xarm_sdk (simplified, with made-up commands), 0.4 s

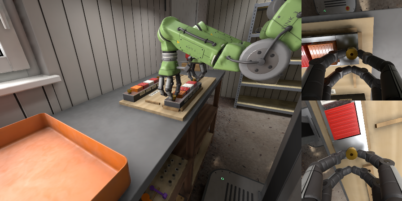R 381 -163 927, 0 0 -100, 98 -22 0, 18, tips 19 -17 147, 18 17 146, -18 5 143, -18 -7 143. L 406 143 926, 0 1 -100, 12 99 1, 18, tips 19 17 147, 18 -17 146, -18 -6 142, -18 6 142. Base. Camera 156 652 1152, 52 -75 -40, -83 -55 -6
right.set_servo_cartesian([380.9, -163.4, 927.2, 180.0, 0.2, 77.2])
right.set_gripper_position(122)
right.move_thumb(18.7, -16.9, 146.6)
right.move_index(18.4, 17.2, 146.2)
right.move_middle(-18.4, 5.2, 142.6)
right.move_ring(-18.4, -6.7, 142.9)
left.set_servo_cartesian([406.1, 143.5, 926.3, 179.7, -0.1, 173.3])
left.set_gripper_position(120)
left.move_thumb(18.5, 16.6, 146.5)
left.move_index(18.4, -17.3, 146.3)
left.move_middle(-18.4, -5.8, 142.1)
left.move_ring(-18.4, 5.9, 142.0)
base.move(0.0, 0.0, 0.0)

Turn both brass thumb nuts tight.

right.set_servo_cartesian([381.8, -163.4, 927.7, 180.1, 0.3, 78.7])
right.set_gripper_position(30)
right.move_thumb(18.7, -15.4, 146.1)
right.move_index(18.4, 15.2, 145.7)
right.move_middle(-18.4, 4.7, 142.0)
right.move_ring(-18.4, -6.0, 142.4)
left.set_servo_cartesian([406.2, 143.8, 926.8, 179.7, -0.1, 175.2])
left.set_gripper_position(30)
left.move_thumb(18.5, 15.0, 146.0)
left.move_index(18.4, -14.9, 145.4)
left.move_middle(-18.4, -5.3, 141.6)
left.move_ring(-18.4, 5.4, 141.6)
base.move(0.0, 0.1, 0.0)
